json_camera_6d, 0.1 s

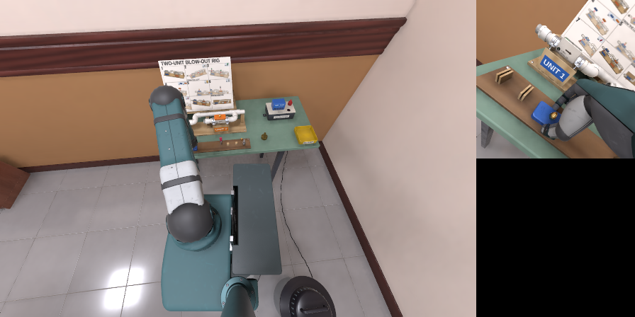R -298 -73 1093, -12 52 84, -13 -85 51, 21, tips 15 19 124, 15 68 125, 7 44 68. Base. Head -90 58. Camera 912, 0 -53 -85
{"arm": {"position": [-0.298, -0.073, 1.093], "rotation": [-0.984, 0.050, -0.170, -0.131, -0.852, 0.508], "gripper": 0.021, "thumb": [0.015, 0.019, 0.124], "index": [0.015, 0.068, 0.125], "middle": [0.007, 0.044, 0.068]}, "base": [0.000, 0.000, 0.000], "head": [-1.572, 1.014]}

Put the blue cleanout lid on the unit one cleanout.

{"arm": {"position": [-0.298, -0.076, 1.088], "rotation": [-0.984, 0.050, -0.170, -0.131, -0.853, 0.505], "gripper": 0.007, "thumb": [0.016, 0.036, 0.121], "index": [0.017, 0.053, 0.121], "middle": [0.007, 0.044, 0.066]}, "base": [0.000, 0.000, 0.000], "head": [-1.571, 1.014]}
